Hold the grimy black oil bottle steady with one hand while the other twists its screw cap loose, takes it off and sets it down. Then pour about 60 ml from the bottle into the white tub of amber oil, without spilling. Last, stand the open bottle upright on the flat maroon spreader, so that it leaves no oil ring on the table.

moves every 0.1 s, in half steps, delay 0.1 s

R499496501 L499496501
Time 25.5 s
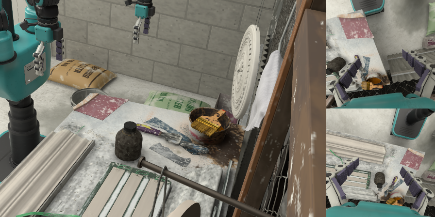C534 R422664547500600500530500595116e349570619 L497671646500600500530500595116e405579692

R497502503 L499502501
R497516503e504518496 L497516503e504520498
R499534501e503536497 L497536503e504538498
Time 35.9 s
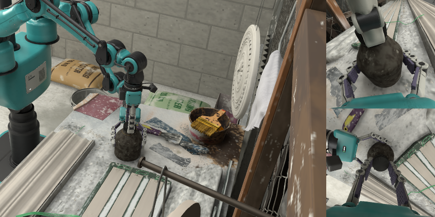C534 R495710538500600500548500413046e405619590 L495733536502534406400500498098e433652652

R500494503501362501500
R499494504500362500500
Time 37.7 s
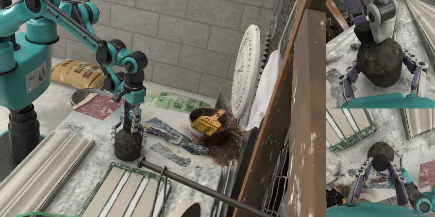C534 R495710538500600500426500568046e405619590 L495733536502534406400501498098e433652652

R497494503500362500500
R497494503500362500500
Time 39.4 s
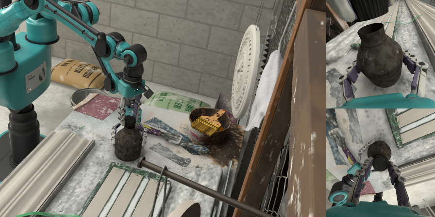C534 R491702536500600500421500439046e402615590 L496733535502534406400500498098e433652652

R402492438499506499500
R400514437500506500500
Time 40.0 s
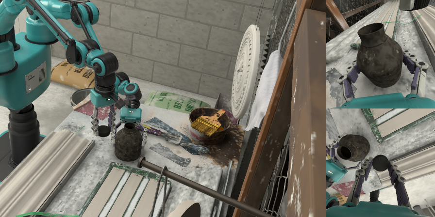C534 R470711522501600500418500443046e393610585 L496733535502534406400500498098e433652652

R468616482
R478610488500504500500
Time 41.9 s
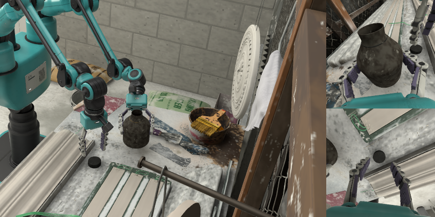C534 R463722518500600500415500448064e392613581 L505717544510541409401508492098e432636658

R455402473500512500500 L591444582520484481500
R462422476499510501500 L599462590523482478500
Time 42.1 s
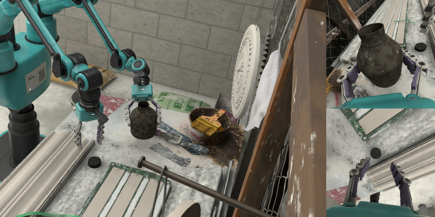C534 R459714515500600500413501451064e389609582 L512712550516546413402513489098e431631662

R469440483499508501500 L602472592523482478500
R481462491 L604476594524480476500
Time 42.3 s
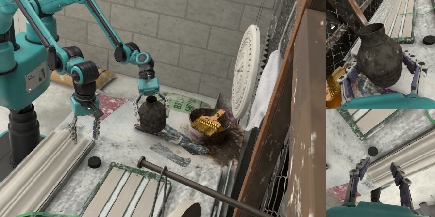C534 R457708513500600500412500453064e386607583 L521709557524550417403521485098e432628665

R489480498500504500500 L603476595524480476500
L603476595524480476500
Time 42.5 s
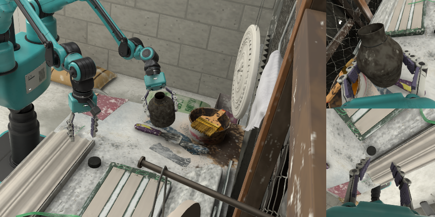C534 R456707513500600500411500454064e385606583 L530708565532554422406528482098e433626667

L604476597524480476500
R499496501 L604476597524482476500
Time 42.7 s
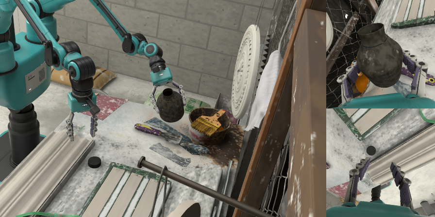C534 R455707513500600500411500454064e385606583 L541706575541558429410538478098e433625670

L605476595524480476500
L604478594524480476500
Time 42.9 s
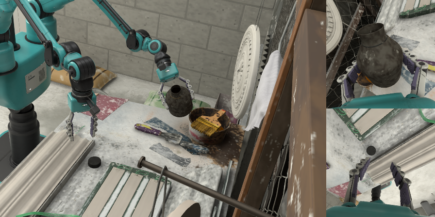C534 R455706513500600500411500454064e385606583 L548705581547559434413544477098e435625672

L604478594524480476500
L603478595524480476500
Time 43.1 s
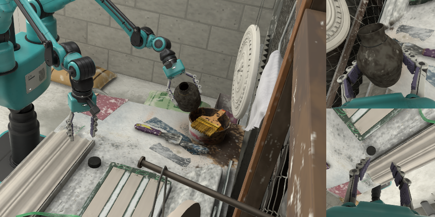C534 R455707512500600500411500454064e385606583 L559703590556560443419553476098e436626673

L603476595524480476500
L604480594526482477500
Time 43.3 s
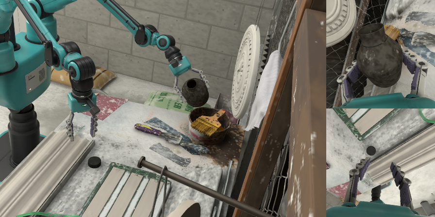C534 R455707512500600500411500454064e385606583 L565702596561560449422558475098e438627675

L601490588528482474500
L593512573533486476500
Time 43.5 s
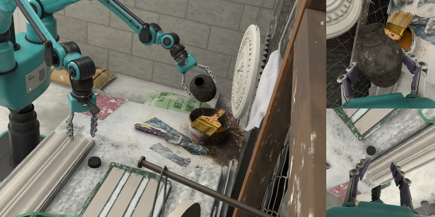C534 R455706513500600500411500454064e385606583 L576701605569560459429567477098e440630676

L582532552537492474500
L568546535541496475500
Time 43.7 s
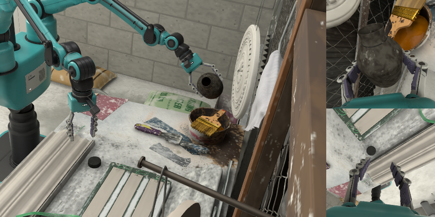C534 R455706513500600500411500454064e385606583 L582703608573559465433572482098e443636675

L555548525541498475500
L536536517539498478500
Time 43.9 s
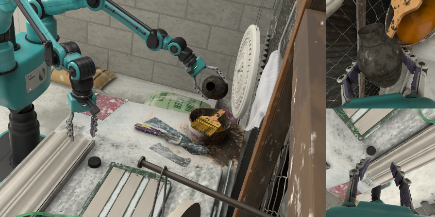C534 R455707512500600500411500454064e385606583 L587708611577558472438578491098e445643674

L520520510536500481500
L506508505529500486500
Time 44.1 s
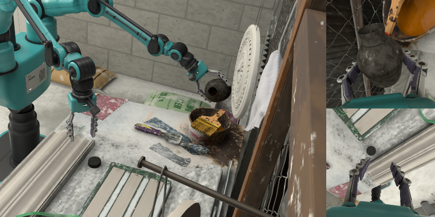C534 R456707512500600500411500454064e385606583 L590710612580556478443582499098e446648672

L500500503522500488500
hold
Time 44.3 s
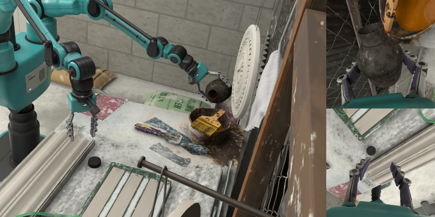C534 R455707512500600500411500454064e385606583 L590711612582554482446584505098e446649671

hold
hold
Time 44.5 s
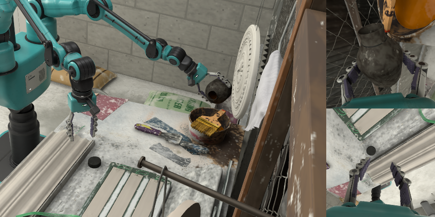C534 R455707512500600500411500454064e385606583 L590711612583553484447585507098e446649671

hold
hold
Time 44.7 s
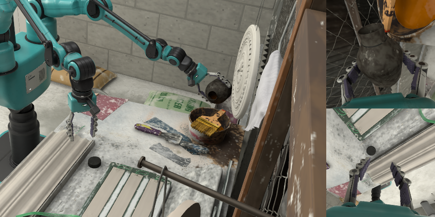C534 R455707513500600500411500454064e385606583 L590711612583553484447585507098e446649671

hold
hold
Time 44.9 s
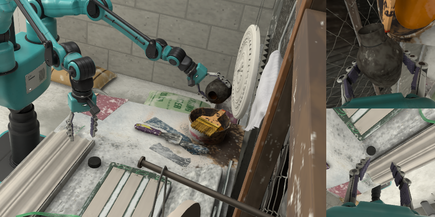C534 R455707512500600500411500454064e385606583 L590711612583553484447585507098e446650671

hold
hold
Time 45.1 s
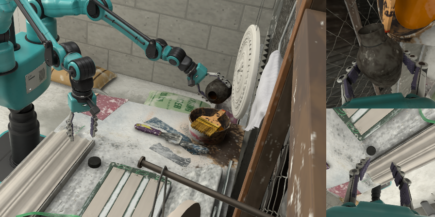C534 R455707512500600500411500454064e385606583 L590711612583553484447585507098e446650671

hold
hold
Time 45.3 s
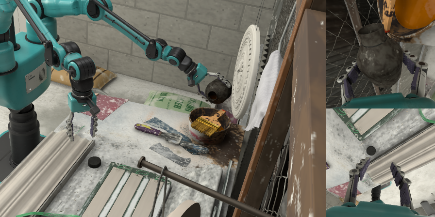C534 R455707512500600500411500454064e385606583 L590711612583553484447585507098e446650671

hold
hold
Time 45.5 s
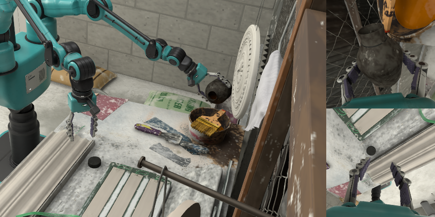C534 R455707512500600500411500454064e385606583 L590711612583553484447585507098e446650671

hold
L497494503504500498500
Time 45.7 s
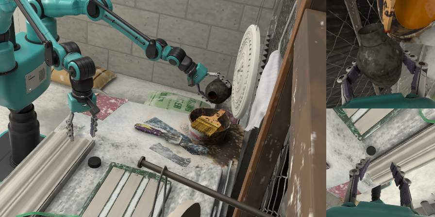C534 R455707512500600500411500454064e385606583 L590711612583553484447585507098e446650671

L497494503508500497500
L497494503511500494500
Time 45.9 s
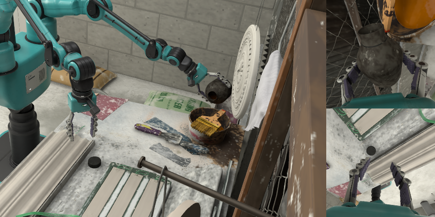C534 R455707513500600500411500454064e385606583 L590711612584553485448585509098e445650670

L497494503511500494500
L497492503511500494500
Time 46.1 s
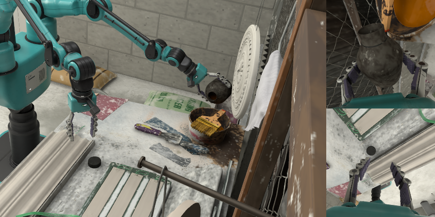C534 R455707512500600500411500454064e385606583 L590711612584552486450586512098e445650670

L499492501511500494500
L499492501511500494500
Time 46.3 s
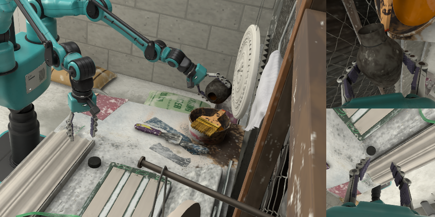C534 R455707512500600500411500454064e385606583 L590710612585551488451586515098e445650669

L499492501511498494500
L497490503511498494500
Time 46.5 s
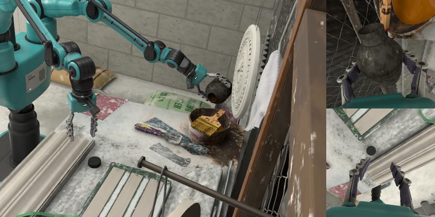C534 R455707512500600500411500454064e385606583 L590710612586550490452586517098e445651669

L496490502511500494500
L496490502511500494500
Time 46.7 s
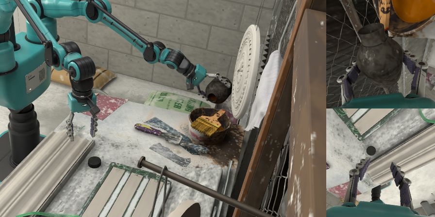C534 R455707512500600500411500454064e385606583 L590710612587548492454586520098e445651668

L497490500511500494500
L497490500511500494500
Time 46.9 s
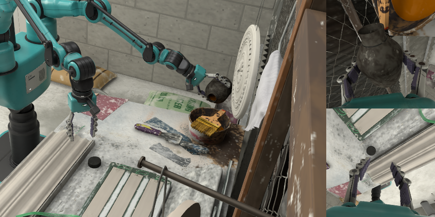C534 R455707513500600500411500454064e385606583 L590709612588547493456587524098e444651668

L497490500510500495500
L496492502507500495500
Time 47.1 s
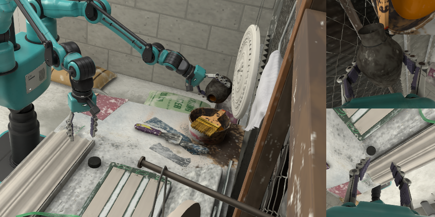C534 R455707512500600500411500454064e385606583 L590709611589546495457586526098e444652667

hold
L497494503
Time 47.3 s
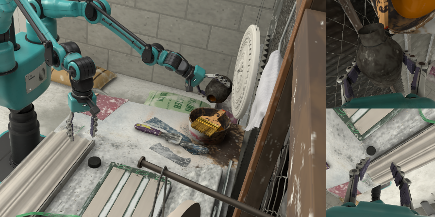C534 R455707512500600500411500454064e385606583 L590709611589545495458587527098e444652667

hold
hold
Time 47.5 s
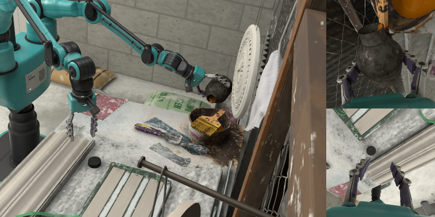C534 R455707512500600500411500454064e385606583 L590709611589545495458587527098e444652667

hold
hold
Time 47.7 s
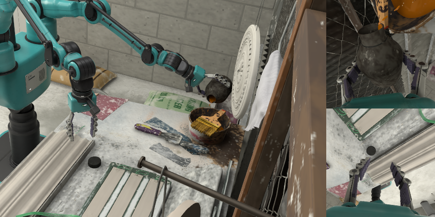C534 R455707512500600500411500454064e385606583 L590709611589545495458587527098e444652667

hold
hold
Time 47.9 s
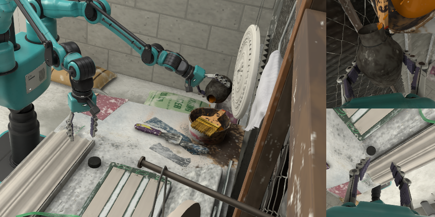C534 R455707512500600500411500454064e385606583 L590709611589545495458587527098e444652667

hold
hold
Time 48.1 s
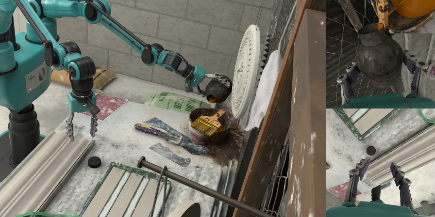C534 R455707512500600500411500454064e385606583 L590709611589545495458587527098e444652667

hold
hold
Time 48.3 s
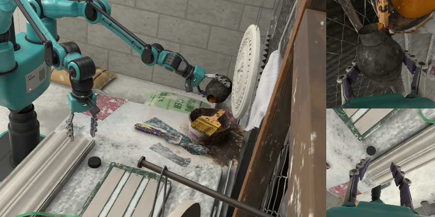C534 R455707512500600500411500454064e385606583 L590709611589545495458587527098e444652667

hold
hold
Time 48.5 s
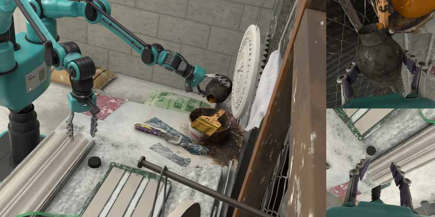C534 R455707512500600500411500454064e385606583 L590709611589545495458587527098e444652667

L497494503503500500500
hold
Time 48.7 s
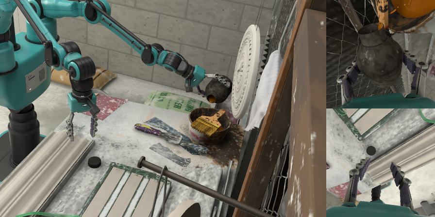C534 R455707512500600500411500454064e385606583 L590709612589545495458586527098e444652667

L496492502504500498500
L497492500506500497500
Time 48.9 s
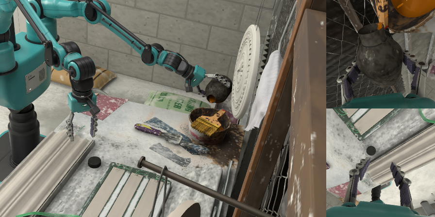C534 R455707512500600500411500454064e385606583 L590708611589545496458586529098e444652667

hold
hold
